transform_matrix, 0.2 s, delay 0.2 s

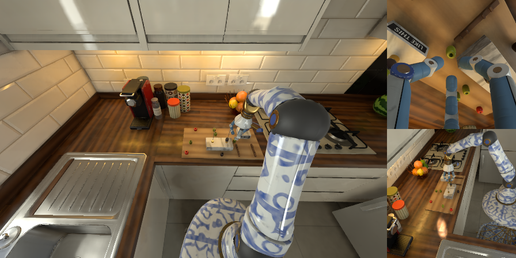R 546 7 986, 0 9 -100, -41 91 8, 26, tips 0 -21 147, 18 11 147, -18 11 147. Base. Camera 19 165 1548, 68 12 -72, 18 -98 0
matrix: -0.911 -0.412 0.000 0.546 -0.411 0.907 0.090 0.007 -0.037 0.081 -0.996 0.986; gripper: 0.026; thumb: 0.000 -0.021 0.147; index: 0.018 0.011 0.147; middle: -0.018 0.011 0.147
base: 0.000 0.000 0.000

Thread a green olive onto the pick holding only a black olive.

matrix: -0.911 -0.411 0.001 0.546 -0.410 0.908 0.089 0.008 -0.037 0.081 -0.996 0.954; middle: -0.017 0.010 0.147
